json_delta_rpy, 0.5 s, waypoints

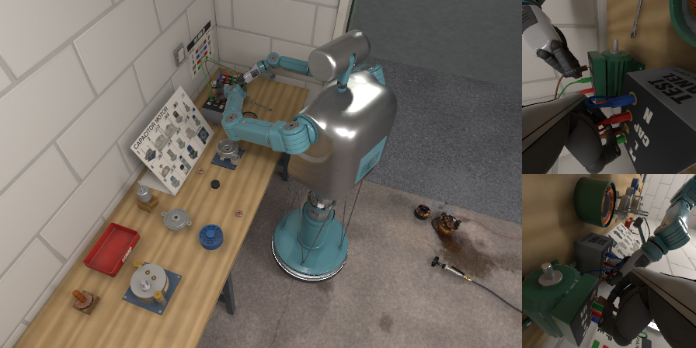R 698 -74 150, 84 25 -48, -28 96 0, 0, tips 18 38 106, 18 58 107, 6 45 63. L 701 74 117, 67 42 -61, -54 84 0, 0, tips 17 -35 107, 18 -55 110, 6 -45 62. Base. Camera -468 950 1323, 42 -45 -79, -71 -70 2

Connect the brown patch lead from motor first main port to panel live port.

{"right": {"position": {"x": -6.1, "y": -1.2, "z": -15.5}, "rotation": {"roll": 0.0, "pitch": 0.1, "yaw": 0.1}, "thumb": {"thumb_x": 4.9, "thumb_y": 22.4, "thumb_z": -15.7}, "index": {"index_x": 5.2, "index_y": -21.2, "index_z": -16.0}, "middle": {"middle_x": 0.0, "middle_y": 0.0, "middle_z": 0.1}}, "left": {"position": {"x": -3.6, "y": -0.3, "z": -17.6}, "rotation": {"roll": -4.0, "pitch": 6.9, "yaw": -0.3}, "thumb": {"thumb_x": 4.1, "thumb_y": -25.6, "thumb_z": -19.0}, "index": {"index_x": 6.2, "index_y": 25.1, "index_z": -21.5}, "middle": {"middle_x": 0.1, "middle_y": -0.1, "middle_z": 0.0}}, "base": {"forward": -0.1, "left": 0.2, "turn_left": 0.0}}
